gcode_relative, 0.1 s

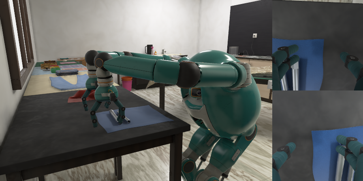R 639 -91 884, -2 -1 -100, -100 1 2, 81, tips 0 -53 146, 12 45 147, -12 45 147. L 639 116 882, -2 0 -100, 100 0 -2, 83, tips 0 54 146, 12 -46 147, -12 -45 147. Base. Camera 829 861 1188, -38 -90 -24, -92 39 -2

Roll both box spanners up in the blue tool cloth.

T1 G91 G1 X0.1 Y0.1 Z-2.5 A-0.1 B0.3 C0.0 S63.4
T1 M100 (thumb) 0.0 2.5 0.0
T1 M100 (index) 0.0 -3.4 0.0
T1 M100 (middle) 0.0 -3.8 0.0
T2 G91 G1 X0.2 Y0.3 Z-2.2 A0.1 B0.3 C0.0 S64.0
T2 M100 (thumb) 0.0 -2.6 0.0
T2 M100 (index) 0.0 3.8 0.0
T2 M100 (middle) 0.0 3.4 0.0
